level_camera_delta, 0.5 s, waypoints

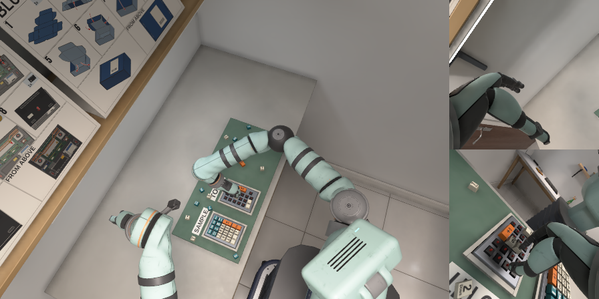R -4 1212 432, 1 100 -1, 91 -1 -40, 18, tips 13 17 105, 13 60 105, 5 37 62. L -243 811 201, 0 100 0, 92 0 -40, 81, tips 13 10 103, 18 -89 104, 3 -90 105. Base. Camera 2113, -2 89 46, 100 3 0

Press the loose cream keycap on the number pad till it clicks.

R496493500500500501501t500500500i500500501m500500500 L497501503500500500500 B500500500
